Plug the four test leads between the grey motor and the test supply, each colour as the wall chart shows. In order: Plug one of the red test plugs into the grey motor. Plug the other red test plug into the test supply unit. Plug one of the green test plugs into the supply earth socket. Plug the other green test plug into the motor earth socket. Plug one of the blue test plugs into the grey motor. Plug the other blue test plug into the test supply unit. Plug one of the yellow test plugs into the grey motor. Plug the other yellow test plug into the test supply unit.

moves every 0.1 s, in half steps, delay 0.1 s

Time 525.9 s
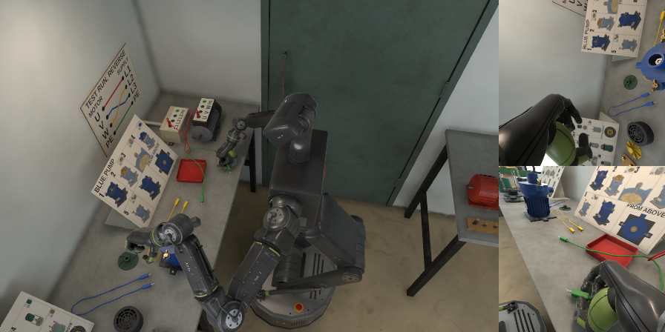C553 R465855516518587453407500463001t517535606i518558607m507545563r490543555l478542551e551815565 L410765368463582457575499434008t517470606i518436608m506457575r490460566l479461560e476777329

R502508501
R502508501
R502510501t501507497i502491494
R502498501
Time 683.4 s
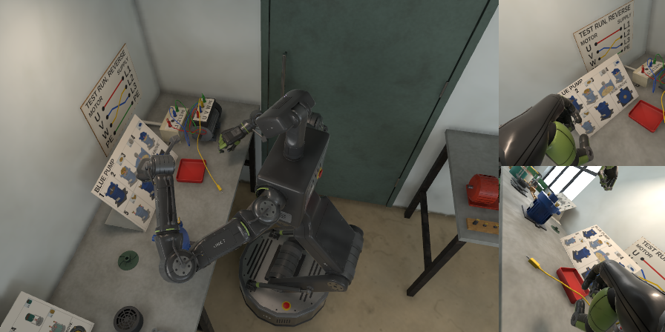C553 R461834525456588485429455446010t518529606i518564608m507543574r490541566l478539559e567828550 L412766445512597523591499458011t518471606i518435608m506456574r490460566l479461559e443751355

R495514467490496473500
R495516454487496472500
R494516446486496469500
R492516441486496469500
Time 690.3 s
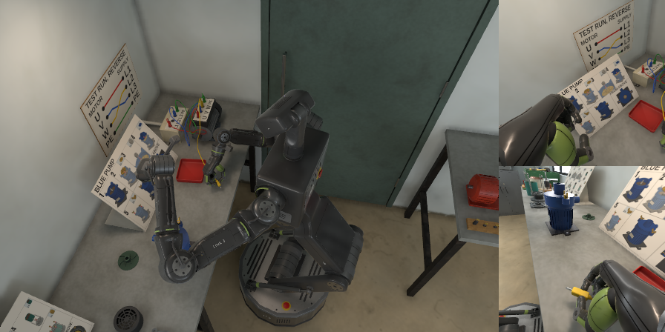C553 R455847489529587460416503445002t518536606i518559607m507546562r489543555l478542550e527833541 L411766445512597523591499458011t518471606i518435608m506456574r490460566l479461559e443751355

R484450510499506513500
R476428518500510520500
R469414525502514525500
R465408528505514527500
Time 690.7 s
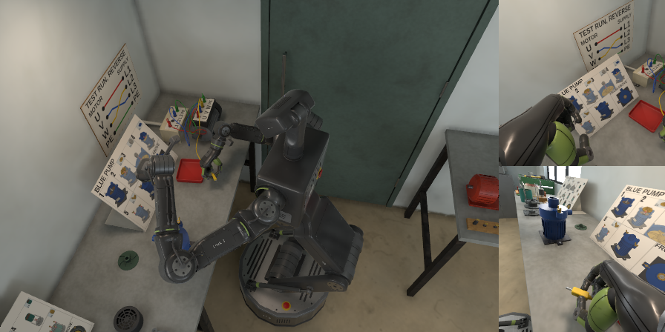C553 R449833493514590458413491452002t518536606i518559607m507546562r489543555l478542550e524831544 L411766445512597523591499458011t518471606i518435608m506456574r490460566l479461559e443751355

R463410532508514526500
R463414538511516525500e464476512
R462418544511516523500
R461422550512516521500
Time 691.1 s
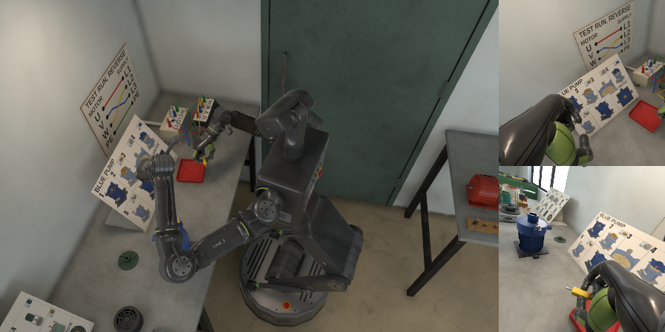C553 R439814501492593465411478461002t518536606i518559607m507546562r489543555l478542550e517825547 L411766445512597523591499458011t518471606i518435608m506456574r490460566l479461559e443751355

R461426557515518520500
R458434562517520516500
R456440566517520515500
R456446568519520516500
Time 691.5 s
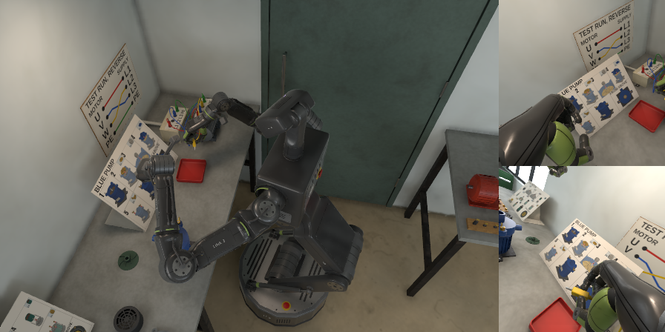C553 R428800515476595479409471471002t518536606i518559607m507546562r489543555l478542550e510816553 L412766445512597523591499458011t518471606i518435608m506456574r490460566l479461559e443751355

R454450571520520514500t501509496i502491495m500499501l501500501
R451458572521522512500t501511494i502489493
R449464573522522510500t501509496i502491495
R448472575524522509500t501511494i502489493
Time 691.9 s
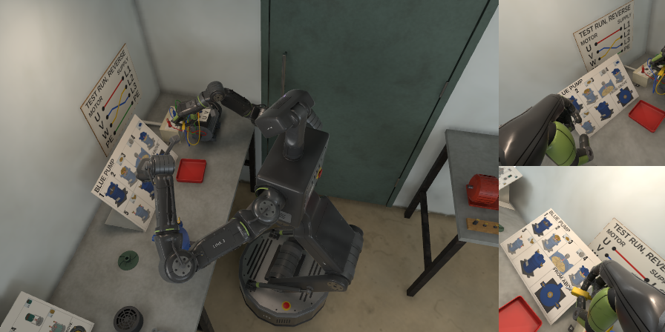C553 R416791532466594499408466480001t518536606i518559607m507545563r489543556l478542551e504807557 L412766445512597523591499458011t518471606i518435608m506456574r490460566l479461559e443751355

R445478576525522507500t502513493i503487492
R443488575527520504500t502515492i503485491
R442496572530520501500t502517490i504484489
R447508568532518497500t502519489i504482488
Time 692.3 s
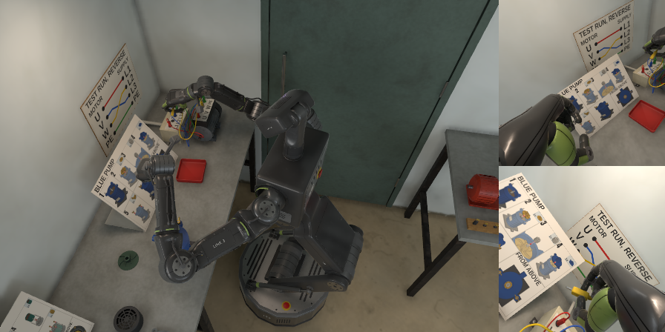C553 R403788549466591523406467488001t518536606i519559607m507545563r489543556l478542551e499799557 L412766445512597523591499458011t518471606i518435608m506456574r490460566l479461559e443751355

R453516564533518495500
R459524560534516494500
R467530553535512492500
R475538546534510489500
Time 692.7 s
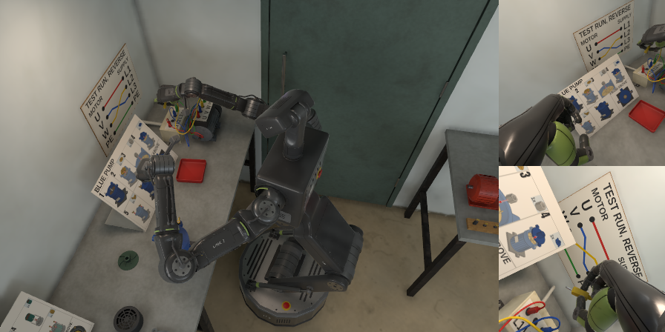C553 R393793564475584549403475492001t518536606i518559608m507545563r489543556l478542551e494794556 L411766445512597523591499458011t518471606i518435608m506456574r490460566l479461559e443751355

R482544540534510489500
R486546535533508486500
R491548533532506484500
R496546529532504484500t502517490i504483489
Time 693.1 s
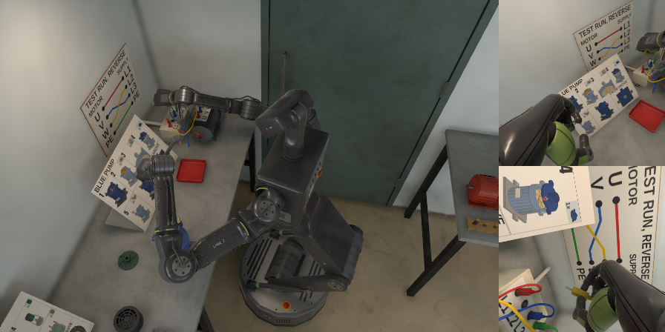C553 R390802573487571569401488494001t518536606i518559608m507545563r489543556l478542551e491793553 L411766445512597523591499458011t518471606i518435608m506456574r490460566l479461559e443751355

R499546526532504484500t502517489i504483488
R501540522529504485500t501514492i503486491m500500499
R501534516524502487500t500509495i502490494m500501499l500500499
R501524512518500491500t500507496i502492495
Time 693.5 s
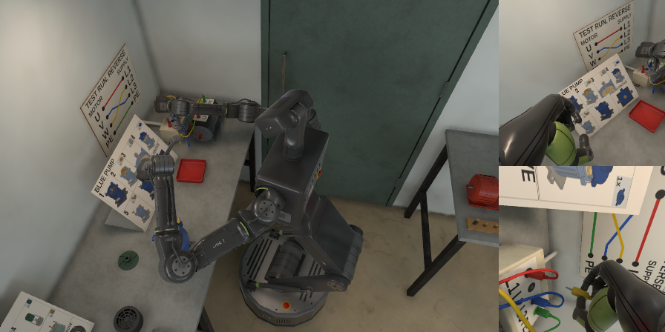C553 R389811578496555583400500495001t518536606i518559608m507545562r489543556l478542551e489795550 L411766445512597523591499458011t518471606i518435608m506456574r490460566l479461559e443751354

R502516510511500494500
R504506506m500500501
R504500502503500499500
hold
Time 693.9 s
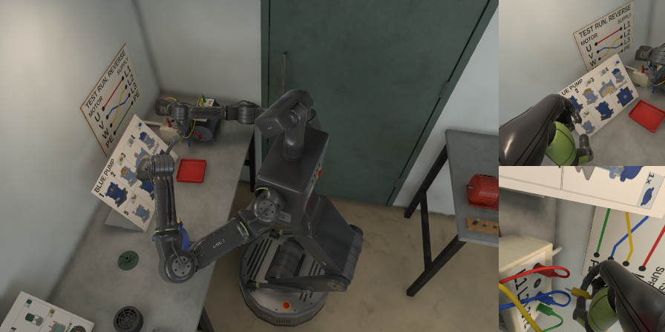C553 R389813579498550586400504495001t518536606i519559607m507546562r489543555l478542550e489795549 L412766445512597523591499458011t518471606i518435608m506456574r490460566l479461559e443751354

hold
hold
R512510499502502505500
R520522496504504511500
R520532494505504513500t501509496i501491494l501500501
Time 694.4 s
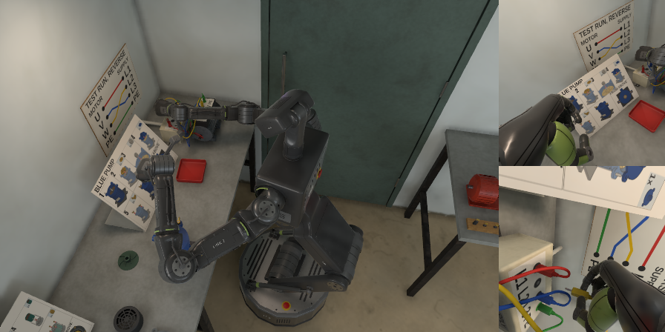C553 R390815579498549587400501496001t518536606i519559607m507546563r489543555l478542550e491798550 L411766445512597523591499458011t518471606i518435608m506456574r490460566l479461559e443751354

R516534494505502513500t501507496i501492495
R511532496503502508500t501509496i501491496
R506522501
R504510502
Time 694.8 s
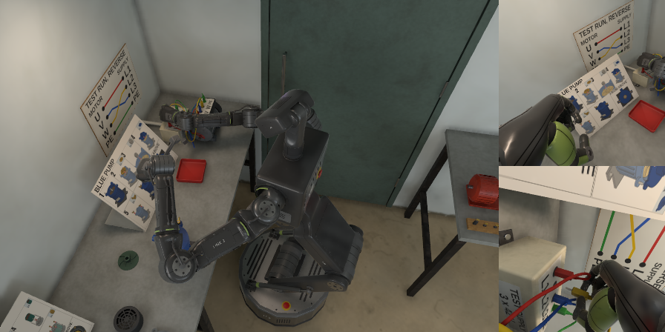C553 R393822578496547588400494498001t518536606i519559608m507546563r489543555l478542551e494803549 L412766445512597523591499458011t518471606i518435608m506456574r490460566l479461559e443751354

hold
hold
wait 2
R502502501501498498500
R502508501
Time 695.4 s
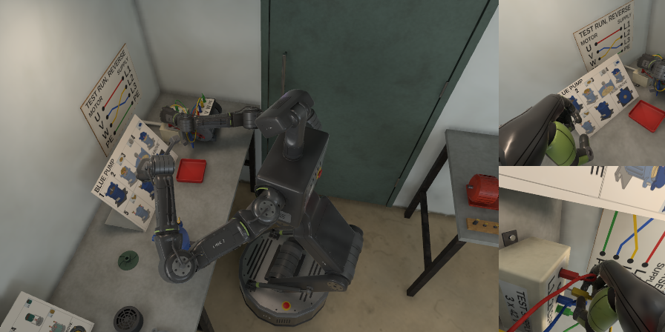C553 R393823578496547588400494498001t518536606i518559608m507546563r489543555l478542551e494803549 L412766445512597523591499458011t518471606i518435608m506456574r490460566l479461559e443751355

R502510501502498496500
R502508501
R502506501
R503506499
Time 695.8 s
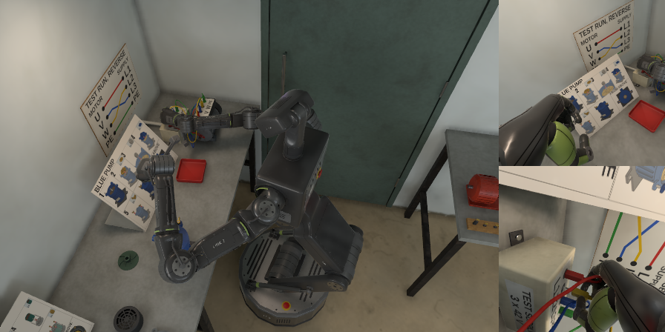C553 R393826578496546589400496497001t518536606i518559608m507546563r489543555l478542551e494804549 L411766445512597523591499458011t518471606i518435608m506456574r490460566l479461559e443751355

R503506499
R504506502
R504506502
hold
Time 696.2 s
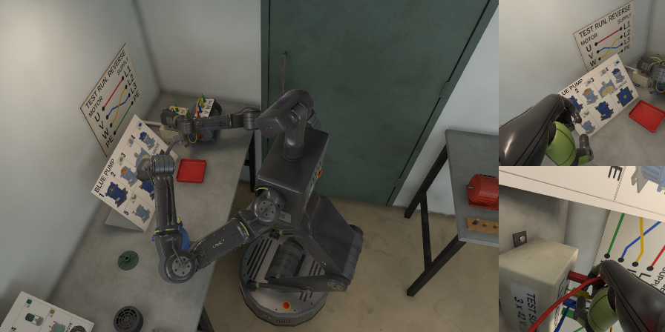C553 R393827578496546589400496497001t517536606i518559608m507546563r489543555l478542551e494804549 L412766445512597523591499458011t518471606i518435608m506456574r490460566l479461559e443751355

R503506499t501511494i502490494
Rt502513493i503488493
R504506502t502515492i503486492
Rt503516491i502484490
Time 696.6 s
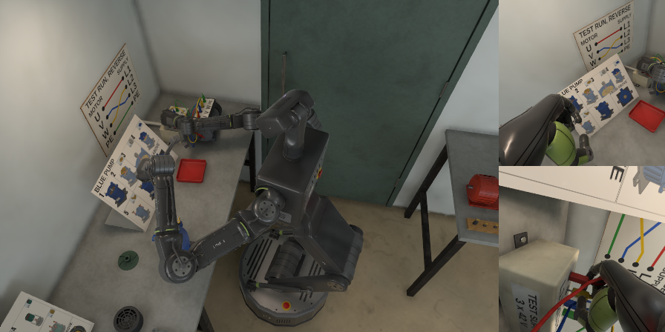C553 R392827578495546589400496497000t517537606i521559608m507546563r489543555l478542551e494805548 L412766445512597523591499458011t518471606i518435608m506456574r490460566l479461559e443751355

Rt503517489i501482488
Rt504519487i504480486
hold
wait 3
R505506503496500505500
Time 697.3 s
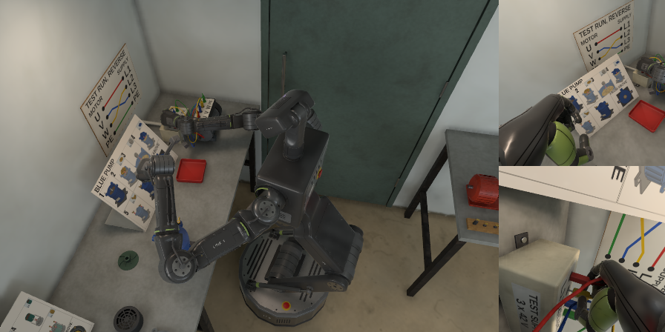C553 R392828578495546589400496497001t516537606i518559608m507546563r489543555l478542551e494805548 L412766445512597523591499458011t518471606i518435608m506456574r490460566l479461559e443751355

R509512504491500509500
R508516506
R506516505497500503500
R505518503
